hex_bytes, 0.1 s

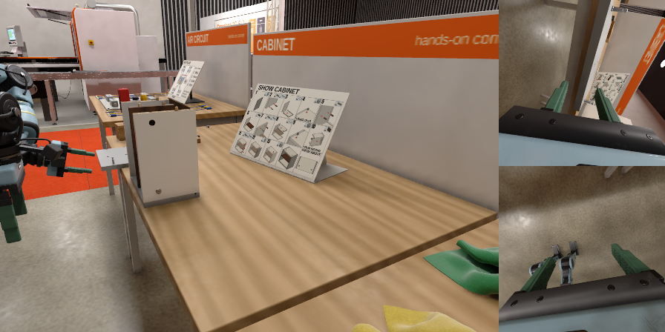R -442 306 543, 0 100 -1, 48 0 -88, 106. L -555 363 1059, 84 29 47, 26 -96 14, 51. Base. Camera 1139, 0 33 94, 100 -1 0

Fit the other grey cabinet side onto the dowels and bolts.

80080080080080080009A7EB7FE8407298008008A7800800800
